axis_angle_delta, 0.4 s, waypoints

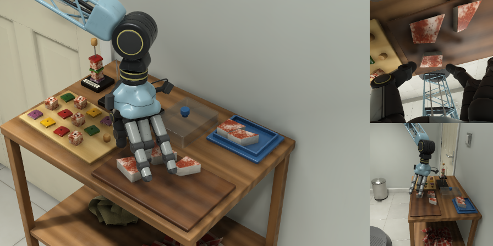R 574 168 78, -12 -8 -99, 7 -99 8, 70, tips 0 -48 176, 30 124 157, 0 46 178, -30 122 159. Camera 147 -836 967, 39 70 -60, 87 -49 1

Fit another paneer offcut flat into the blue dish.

position: -0.1 -0.1 -0.5; rotation: -0.35 0.94 0.01 0.5; gripper: 7.1; thumb: 0.0 0.0 0.0; index: 0.0 0.0 0.0; middle: 0.0 0.0 0.0; ring: 0.0 0.4 -0.3
